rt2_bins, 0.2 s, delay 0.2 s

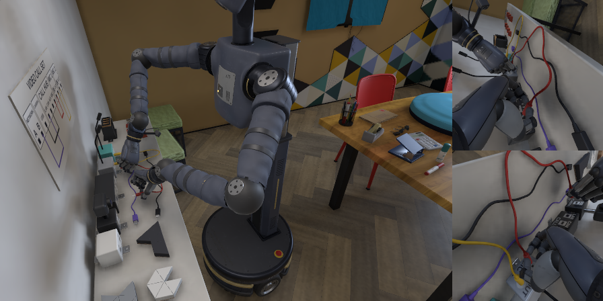R 531 -181 29, 59 -35 -72, 9 92 -37, 1, tips 18 34 106, 18 57 108, 6 45 63, -10 43 56, -22 42 50. L 505 30 38, 60 -5 -79, 9 100 0, 1, tips 20 -34 107, 19 -56 108, 7 -45 63, -10 -43 55, -22 -42 50. Base. Camera 523 799 710, -37 -74 -57, -89 46 -2

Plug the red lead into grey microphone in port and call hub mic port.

0 130 129 128 127 132 130 255 128 128 128 128 128 128 128 128 128 128 128 128 128 128 128 128 128 128 128 128 128 255 128 128 128 128 128 128 128 128 128 128 128 128 128 128 128 128 128 128
